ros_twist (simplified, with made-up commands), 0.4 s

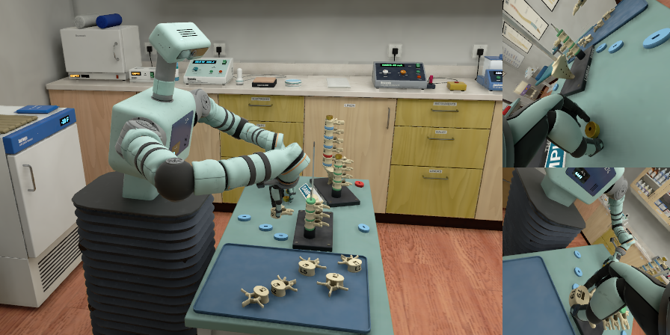R 468 -203 154, 0 -1 -100, -39 92 -1, 17, tips 12 19 104, 12 59 105, 6 37 55. L 438 182 15, 0 0 -100, -71 71 0, 21, tips 13 -16 104, 13 -62 105, 5 -37 62. Base. Camera 665 -1331 724, -21 91 -36, 97 22 -1

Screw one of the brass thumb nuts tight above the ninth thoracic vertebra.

right_twist: {linear: {x: 0.119, y: 0.190, z: 0.103}, angular: {x: 0.00, y: -0.01, z: -0.94}}
right_gripper: {position: 0.002}
right_thumb: {thumb_x: 0.000, thumb_y: 0.000, thumb_z: 0.000}
right_index: {index_x: 0.000, index_y: 0.000, index_z: 0.000}
right_middle: {middle_x: 0.000, middle_y: 0.000, middle_z: 0.000}
left_twist: {linear: {x: 0.000, y: 0.000, z: 0.000}, angular: {x: 0.00, y: 0.00, z: 0.00}}
left_gripper: {position: 0.021}
left_thumb: {thumb_x: 0.000, thumb_y: 0.000, thumb_z: 0.000}
left_index: {index_x: 0.000, index_y: 0.000, index_z: 0.000}
left_middle: {middle_x: 0.000, middle_y: 0.000, middle_z: 0.000}
cmd_vel: {linear: {x: 0.000, y: 0.000}, angular: {z: 0.000}}
